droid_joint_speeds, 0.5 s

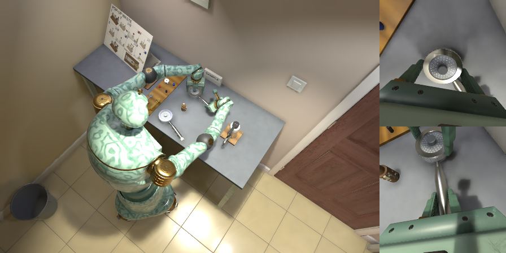R joints 74 1 -48 35 -129 90 -97, 640 1 19, -1 62 -79, 100 -1 -1, 26. L joints 93 10 -91 44 -125 101 46, 642 134 42, 0 1 -100, 69 -73 0, 90. Torso joints 290. Base. Camera -88 -553 1456, 33 32 -89, 74 -67 3

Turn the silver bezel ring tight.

[0.00, 0.00, 0.00, 0.01, 0.00, 0.00, 0.00, 0.87, 0.00, 0.01, -0.01, 0.02, 0.02, 0.00, -0.13, 0.21, 0.000, 0.000, 0.000, 0.000]
